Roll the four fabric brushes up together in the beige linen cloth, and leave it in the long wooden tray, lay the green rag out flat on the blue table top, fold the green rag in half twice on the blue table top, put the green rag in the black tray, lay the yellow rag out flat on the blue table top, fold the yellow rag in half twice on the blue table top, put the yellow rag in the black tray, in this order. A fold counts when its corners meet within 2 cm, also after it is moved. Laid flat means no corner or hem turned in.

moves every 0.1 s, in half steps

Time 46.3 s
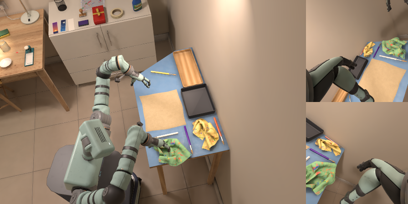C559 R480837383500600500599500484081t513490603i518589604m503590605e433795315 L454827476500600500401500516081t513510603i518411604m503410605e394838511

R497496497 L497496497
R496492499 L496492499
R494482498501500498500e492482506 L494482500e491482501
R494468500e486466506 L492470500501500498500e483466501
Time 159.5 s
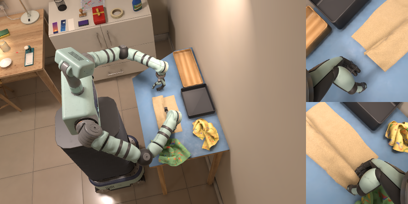C559 R486897437428570496569572512030t513518604i518561606m504560606e458848375 L472897517430569481432428488030t513481604i518439605m503439605e420846558

L498498506
R499498496
Rm500503500 Lm500499500
hold
R503496499t500497500i500504500m500507500 L499496497501500498500t500505500i500496500m500494500
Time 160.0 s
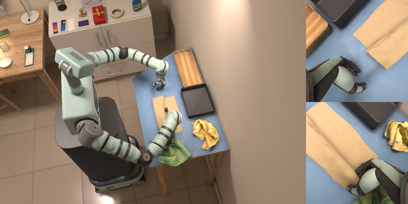C559 R486897437428570496569572512031t513518604i518561606m504561605e458848374 L472897517430569481432428488030t513482604i518439605m503439605e420846558

R508490500501500496500t500491500i500509500m499514500e500502506 L504488493500500494500t500511500i500490500m500487500
R516482503503500490500t500486500i500514500m499521499e501500504 L508480488501500490500t500516500i500485500m500480499
R520474504502502486500t500485500i500514499m500523497e503494503 L510472482500498487500t500518500i500483500m500481499
R520472504503502484500i500510500m500512499 L511468478500498485500t500515500i500486500m500488500
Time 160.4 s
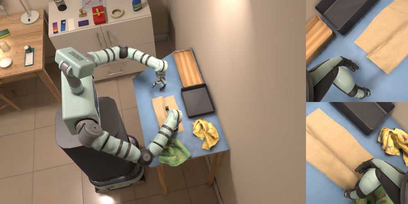C559 R490894437434575497574566512063t513504605i518575605m503583604e459847374 L474893514436575481426434487065t513499604i518422606m503419605e420845558

R513476506505502485500m501500500 L512470476501498484500t500509500m500495500
R505480506505502483500i500502500m500494501 L510474476500498481500
R496484505505502483500m500494501 L506480473500498481500
R491488508505502483500 L503488471501498484500
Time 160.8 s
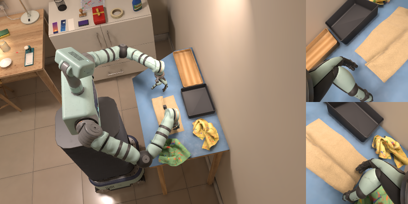C559 R492891439443582501581557514067t513500604i518579605m503580605e458846372 L477889510446582481419443486076t513505604i518417605m503416605e420844559

R490490512505504483500 L501494469499498483500
R490488513507504483500 L500496466499500483500
R487488515507504483500 L499494464500500481500
R485490514507504485500 L497494463500500481500
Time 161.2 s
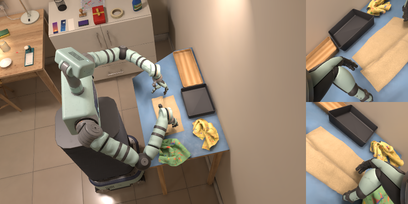C559 R490889442455589507589543514066t513500604i518579605m503579605e456848369 L478889501460589480411457485076t513505604i518417605m503416605e420847558

R484492516507504485500 L497496463499500483500
R486494519507504483500 L495496463499502483500
R484494518505504483500 L494496465499502483500e496524486
R484494518505502483500 L494496465497500482500
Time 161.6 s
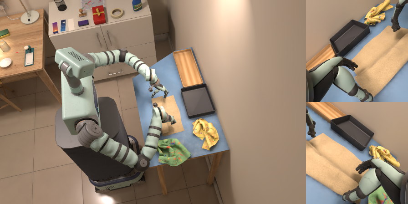C559 R487888447467594513594531513066t513500604i518579605m503579605e454851368 L477888493471594480406469486076t513505604i518417605m503416605e419850555

R484496516507502483500 L494498467498500480500
R483496514507502483500 L495496469500500481500
R483496514505502483500 L494496471499500483500
R483500514505500483500 L494498473497500482500
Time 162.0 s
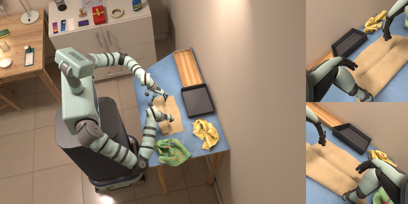C559 R485888450478596517597520513066t513500604i518579605m503579605e452854368 L477888487483596479403480487076t513505604i518417605m503416605e418855553

R481504513506500481500 L493502475498500480500
R479508512507500479500 L493506477498500479500
R480512510506500481500 L492510479498500479500
R481516507505500485500 L493514483499500483500
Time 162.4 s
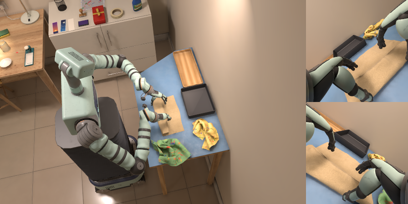C559 R482890452493597522599504513066t513500604i518579605m503579605e447860367 L477890482498598478401495487076t513505604i518417605m503416605e414860551

R486520504504500489500 L495518488500500487500
R493522502500500492500 L495524494500500492500
R496530501 L498530499
R496532501501500498500 L497532501501500498500
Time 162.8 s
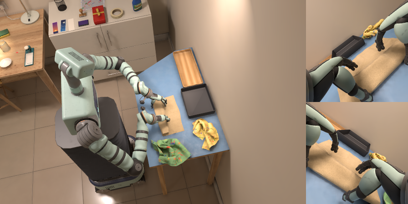C559 R480897453499597523599498513066t513500604i518579605m503579605e443863367 L476897481505597478401502487076t513505604i518417605m503416605e411864550

R498528499 L497528501
R498520499 L496520501
R498510499 L496510499
hold
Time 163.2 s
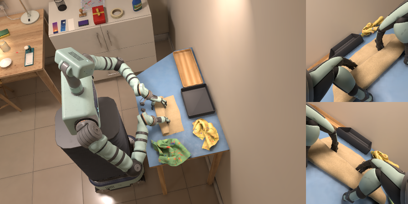C559 R480901453499597523599497513066t513500604i518579605m503579605e442865367 L476901481505597478401503487076t513505604i518417605m503416605e409866549

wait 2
Rt500505500i500496500m500496500 Lt500495500i500503500m500505500
Rt500510500i500490500m500490500 Lt500490500i500509500m500510500
Rt500513500i500488500m500488500 Lt500488500i500511500m500513500
Rt500512500i500488500m500488500 L498496499t500488500i500511500m500512500
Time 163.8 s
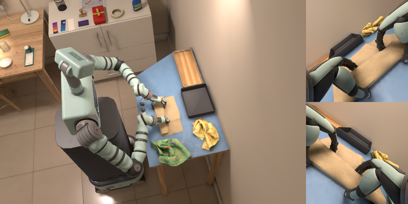C559 R480901453500597523599497513050t513508604i518571605m503571605e442865367 L476901481505597478401503487059t513497604i518424606m503424605e409866549

Rt500511500i500488500m500488500 Lt500488500i500511500m500512500
Rt500504500i500497500m500488500 L498496499500498500500t500488500i500511500m500512500
R500498500t500502500i500498500m500499500 Lt500489500i500511500m500512500
R500498500500498500500t500507499i500495499m500498499 Lt500491500i500506500m500505500
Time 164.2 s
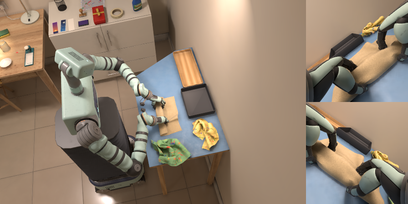C559 R480901453500597523599497513035t513515605i518563605m504561606e442865367 L476901480505597478401502486038t513486605i518436606m503436605e409866549

Rt501513498i500490499m500498499 Lt500501500i500506500m500506500
Rt500510498i500493499 Lt500498499i500505499m500503499
Rt501509499i500493499 Lt500491498i500508498m500505498
R500496500t500507499i499495499m500497500 Lt501485497i500510497m500505498
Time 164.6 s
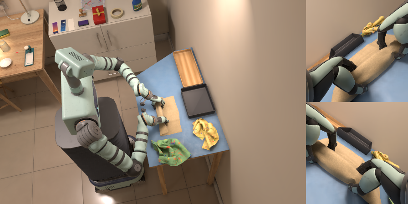C559 R480901453499597523599497514022t513523603i518557605m504559605e442865366 L476901480505597478401502486031t513485604i518442605m503441605e409866549

Rt500505499i500496499m500497499 L498496499t501486498i500509498
Rt500505499i500496499m500496499 L497496501500498500500t501489498m500504500
Rt500502500i500497500m500498500 Lt500495499i500504499m500502500
Rm500498500 L498500499t500498500i499503500
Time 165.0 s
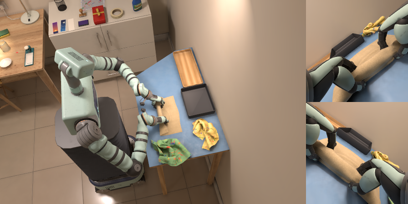C559 R480901453499597523599497514019t513524603i518555604m504557604e442865366 L476900481506597478401503485020t514477603i518446604m503444604e409866549

R500498500500498500500t500503500m500498500
Ri500497499m500497500 Lm500502500
Rt500504499 Lt500496499m500503500
Rt500505499 Li500504499
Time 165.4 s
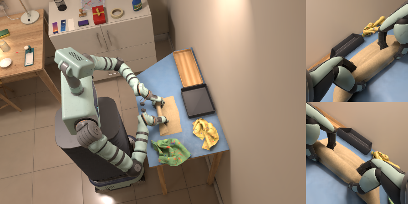C559 R480901453499597523599497515019t513524604i518554604m504556605e442864366 L476900481506597478401503485020t513479604i517447605m503444605e409866549

Ri500497500
hold
Rt500504499
R498498499499500502500t500503500i500498500 L498500499499500502500
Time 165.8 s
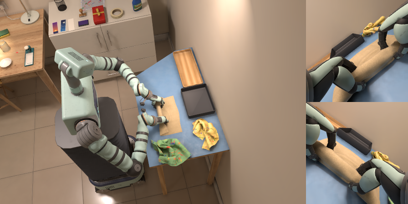C559 R480901453499597523599497515018t513524604i518554605m504556605e442864366 L476900481506597478401503485020t513479604i517447605m503445605e409866549

R500496500500500508500t500502500i500499500 L498498499498500508500
R502496501498500514500t500501500 L500498500497500516500
R500494500496500520500 L500496500498500520500
R500492500497500522500 L500494500497500522500
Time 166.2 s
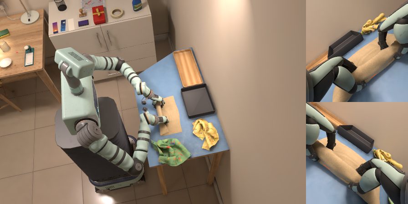C559 R480900453489597521599508515019t513523604i518553605m504555605e444863367 L476900481496597477401492485018t513478604i517448604m503446605e412864548

R502490501497500524500m500499500 L502492501497500524500t500495500
R502492501497500524500 L502492501497500524500t500494500i500503500m500502500
R502490501497500524500t499500500 L502492501497500524500t500494499i500504500
R502490501497500524500 L502492501497500524500m500503500
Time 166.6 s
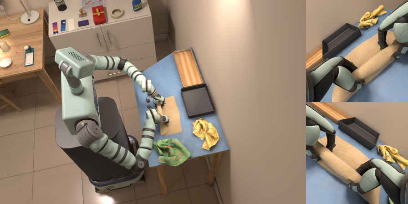C559 R481899453472594519595526514017t513524604i518553605m504554605e449859370 L476899481478594474405474486012t513474604i517451604m503447605e417861547

R502492501497500524500 L502492501497500524500t500498500
R500492500497500524500 L500490500496500526500t499500500i500501500
R500492500497500524500 L500492500496500526500t500501500
R502492501497500524500 L502492501497500524500t500501500
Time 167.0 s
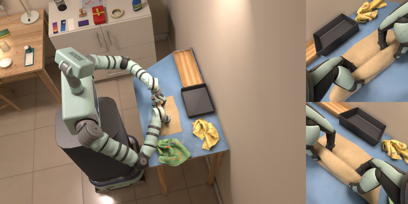C559 R481897453454587517589544513017t513524604i518553605m504554605e453856373 L476897481460587471412455487011t513474603i517452605m503449605e422857545

R502492501496500526500 L502492501497500524500i500500501
R500494500497500524500 L500492500497500524500
R500494500497500524500t500499500i500503500m500502500 L500492500497500524500t500501500
R500494500497500524500 L500494500497500524500t500501501
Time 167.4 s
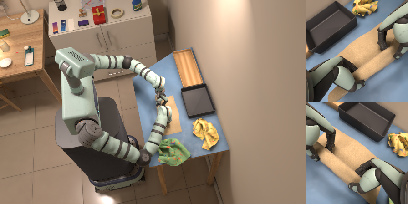C559 R481896453438577514579561512018t513524604i518553605m504555605e456852377 L476896481445577469422439488012t513475604i517451606m503449605e427853542

R502492501497498524500 L500494500497500524500
R502492501497498524500t500499500 L502494501497500524500
R500494500495500524500 L502494501497500522500t500499500m500501500
R500494500495500524500 L499494502497500522500
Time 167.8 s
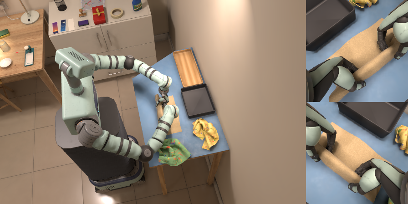C559 R481895453425565512566575510021t512523604i518556605m504556605e459849381 L477895481431565467434425490013t513476605i517451606m503449605e431849538

R500494500497500524500 L500492500495500524500
R500494500497500522500 L498494499497498524500
R498494499496500520500 L498494499498500520500
R498494499497500518500 L500494500497500516500
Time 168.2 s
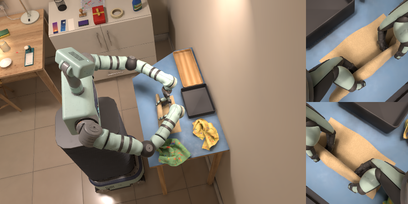C559 R481894453414550510551585508021t512523604i518556605m504556605e462846387 L477894480421551465449415492013t513476605i517451606m503450605e435846533

R500494500498500514500 L499494502498500514500
R498496499500500508500 L497496501500500508500
hold
L496496499500500500500
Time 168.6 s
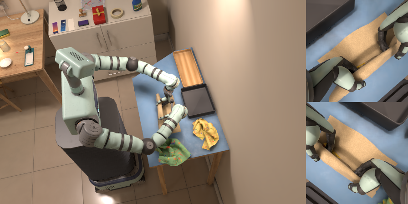C559 R481893453411544510545589507021t512523604i518556605m504556605e462845389 L477893481418545465455411493013t513476605i517451606m503450605e437845531

hold
hold
R508492502499500496500t500496500i500504500m500504500 L499496502501500496500
R516486503501500490500t500493500i500507500m500507500 L500496500503502490500
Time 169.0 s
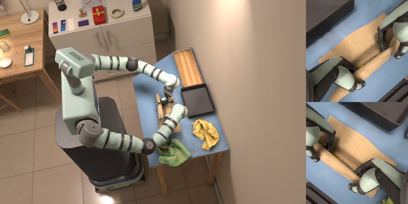C559 R482893453411545510546588507022t512522604i518557605m504557605e462845389 L477893481418546465454412493013t513476604i517451606m503450605e437845531

R522482503500498485500 L500496500503502484500
R527480502501498484500 L502496501504502480500t500499500
R523482501502498482500 L502496501505504478500
R520484498502498480500 L502496501505502478500
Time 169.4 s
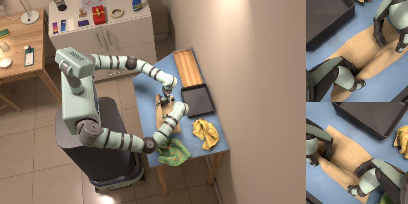C559 R487890454416554509555583508034t512516604i518563605m504563605e464843389 L478893481424556468444418491012t513475604i517451606m503450605e435846535

R518484495500498479500 L500496500505502478500m500501501
R516486497500498479500 L500496500505502478500i500501500
R514486496500496479500 L502496501505502478500
R513486493500496479500 L502498501505502478500t500499500i500502500
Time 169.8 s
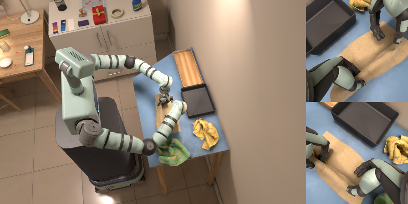C559 R492888453426567508567573510035t512516604i518563605m504563605e464841386 L479894481434569471431429489011t513475604i517451606m503451605e432847538

R513488493500496479500e497506491 L500498500505502478500m500501500
R511488493500496481500 L500498500507502479500
R509490490500498481500 L500500500505502478500t500498500i500502499
R509490490500498481500 L500500500505500478500m500501500
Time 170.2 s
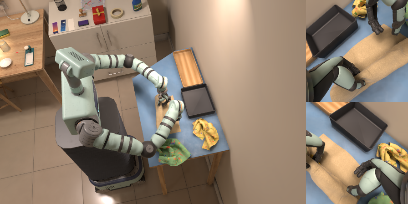C559 R495886452437577506577562512035t512516604i518563605m504563605e463842383 L480894481446580476420442488010t513474605i517452606m503452606e430849541

R505490489500496481500 L500502500505500478500
R504490489498496480500 L500504500505502478500e484518503
R504492487498496480500 L498502499504502480500m500501500
R502494488499496483500 L498502499503500482500i500501500
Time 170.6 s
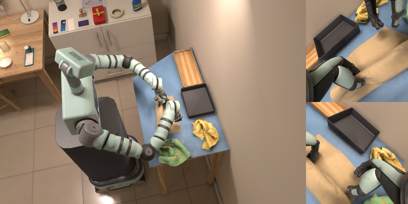C559 R498885449451587503586548514035t512516604i518563605m504563605e462842379 L481896481461590479410458487008t513473605i517453605m503453606e427853543

R501496490500498487500 L498502499504500487500
R500498492499498491500 L498500499503500490500
L500498500500500494500t500498500i500502500
hold
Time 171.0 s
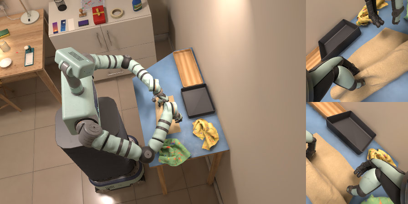C559 R499885447457590502589542516035t512516604i518563605m504563605e461843376 L481897481468593481407465486007t513473605i517453606m503453606e425854544

L497498501m500501500
hold
R496496499 Lt500497499i500503499
Lm500501499
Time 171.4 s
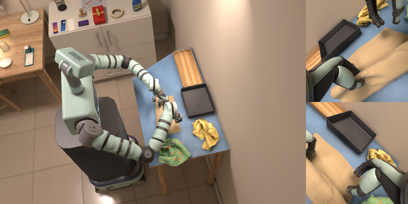C559 R498885447457590502589542516035t512516604i518563605m504563605e461843376 L481897481469593481407466486007t513473605i518453606m503454606e425854544

hold
Lm500501500
L498496499501500498500
L496498499504500495500t500502500i500497500m500495501
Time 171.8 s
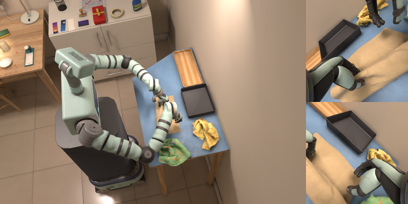C559 R498885447457590502589543516035t512516604i518563605m504563605e461843376 L481897481469593481407466486006t513473605i518454606m503455605e425854544

L496498499505500491500t500508500i500488500m500486500
L496498499504502487500t500512500i500483500m500486500
L494500500505502485500m500486500
L494500500506500487500
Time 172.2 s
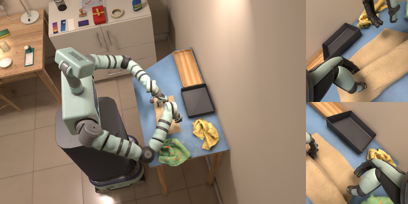C559 R498885447457590502589543516035t512516604i518563605m504563605e461843376 L481897481477596485404475486030t512483605i518439606m503441605e423856545

L496498499505500491500
hold
hold
hold
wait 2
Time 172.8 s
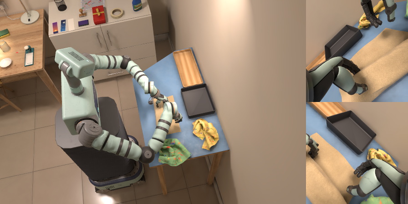C559 R498885447457590502589543516035t512516604i518563605m504563605e461843376 L481898481481597487403479485036t512485605i518437606m503436606e423856545

R499498497500500494500 L499486502501500498500t500498500i500502500m500501500
R501498496499500489500t501505500i500498500m500499500 L501472503m500502500
R502498494498498485500t500501500m500498500 L503464503501500496500
R500500492500498481500t501504500i500497500m500499500 L506462506504500495500
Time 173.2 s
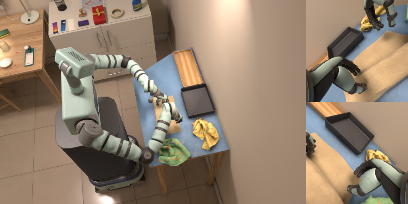C559 R499886446463593501592536516031t513518604i518562605m504563605e461843375 L482893482483598487403481485033t512483605i518438606m503438606e424854545

R500500492500498481500t500499500i500499500m500499500 L509470511506500495500
R500502494500498481500i500501500 L512480516506500494500
R502502492498498480500i500501500 L516486524506500494500
R502502492498498480500 L520490529506500494500
